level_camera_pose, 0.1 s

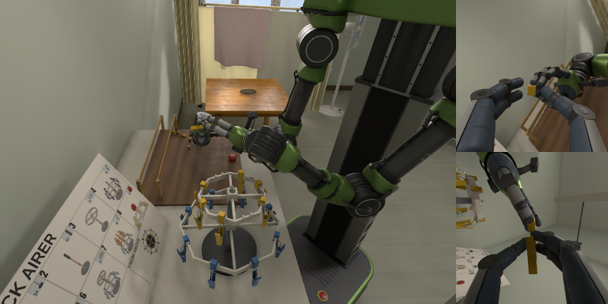R -72 421 718, 10 -69 -72, 3 -72 69, 3, tips 0 -11 145, 12 7 147, -12 11 146. L -38 396 688, -78 1 62, 44 71 55, 28, tips 0 24 146, 12 -22 147, -12 -22 147. Base. Camera 662, 2 58 81, 100 -3 0
R482605429510431428503428569003t500500500i500500500m500500500 L491599422422501562544571555028t500500500i500500500m500500500 B500500500

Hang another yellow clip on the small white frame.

R482605429510431428503428569000t500507497i500496498m500492497 L491599422422501562544571555018t500494500i500506500m500505500
